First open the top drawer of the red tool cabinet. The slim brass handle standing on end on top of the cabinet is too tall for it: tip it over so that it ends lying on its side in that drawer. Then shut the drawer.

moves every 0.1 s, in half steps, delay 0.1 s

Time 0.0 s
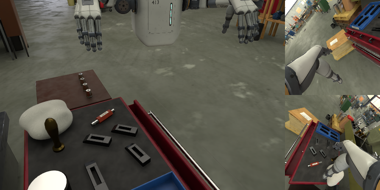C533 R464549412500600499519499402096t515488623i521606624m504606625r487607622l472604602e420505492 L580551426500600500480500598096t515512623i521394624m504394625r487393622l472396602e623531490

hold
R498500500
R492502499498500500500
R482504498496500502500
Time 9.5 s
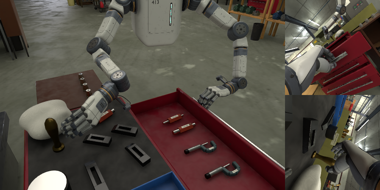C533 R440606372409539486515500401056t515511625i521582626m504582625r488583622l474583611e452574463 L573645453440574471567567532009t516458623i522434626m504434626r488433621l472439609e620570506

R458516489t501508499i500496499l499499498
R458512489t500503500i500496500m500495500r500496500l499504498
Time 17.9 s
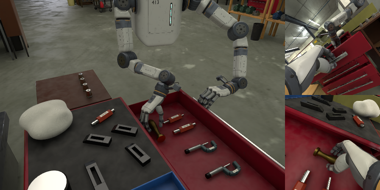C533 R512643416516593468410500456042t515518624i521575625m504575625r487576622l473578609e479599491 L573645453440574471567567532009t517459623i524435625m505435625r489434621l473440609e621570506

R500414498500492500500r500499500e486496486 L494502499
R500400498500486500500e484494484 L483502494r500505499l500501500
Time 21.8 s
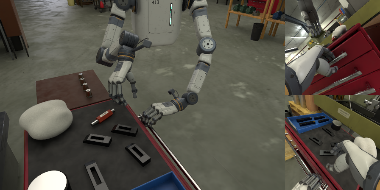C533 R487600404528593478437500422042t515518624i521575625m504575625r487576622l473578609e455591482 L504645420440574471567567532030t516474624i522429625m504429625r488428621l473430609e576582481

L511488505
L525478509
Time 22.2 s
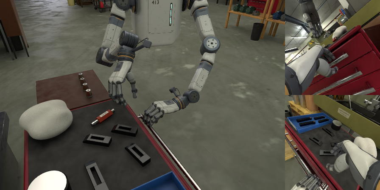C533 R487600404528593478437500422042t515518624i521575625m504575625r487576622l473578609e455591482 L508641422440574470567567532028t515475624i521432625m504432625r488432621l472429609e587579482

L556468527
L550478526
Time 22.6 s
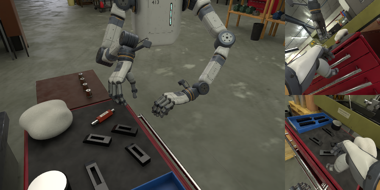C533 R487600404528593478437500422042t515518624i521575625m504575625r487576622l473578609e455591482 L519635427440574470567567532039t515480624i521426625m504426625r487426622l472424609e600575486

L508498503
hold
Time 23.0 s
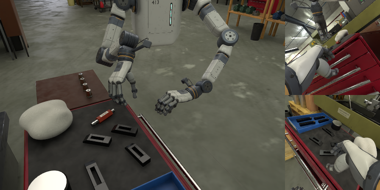C533 R487600404528593478437500422042t515518624i521575625m504575625r487576622l473578609e455591482 L521634428440574470567567532040t515481624i521426625m504426625r487425622l472424609e601574486

hold
hold
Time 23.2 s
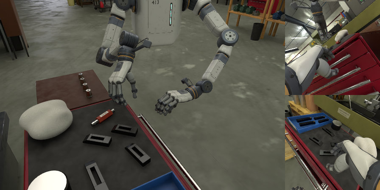C533 R487600404528593478437500422042t515518624i521575625m504575625r487576622l473578609e455591482 L521634428440574470567567532040t515481624i521426625m504426625r487425622l472424609e601574486

hold
hold
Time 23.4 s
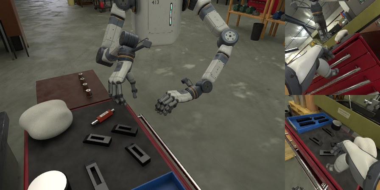C533 R487600404528593478437500422042t515518624i521575625m504575625r487576622l473578609e455591482 L521634428440574471567567532040t515481624i521426625m504426625r487425622l472424609e601574486

hold
hold
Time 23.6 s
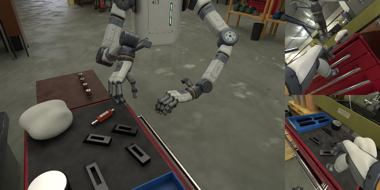C533 R487600404528593478437500422042t515518624i521575625m504575625r487576622l473578609e455591482 L521634428440574471567567532040t515481624i521426625m504426625r487425622l472424609e601574486

done
